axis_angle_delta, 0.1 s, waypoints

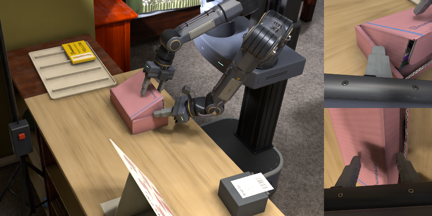R 514 77 829, 33 -2 -94, -94 6 -33, 58. L 534 171 793, 72 -58 -38, -63 -78 0, 0. Base. Camera 1226 1353 1870, -41 -68 -61, -87 49 4

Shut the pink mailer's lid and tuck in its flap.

right position: -0.2 0.0 -2.2; rotation: 0.12 0.99 0.00 4.0; gripper: 5.7
left position: -0.1 -0.1 -0.3; rotation: -0.09 0.29 0.95 0.6
base: 0.0 0.0 0.0
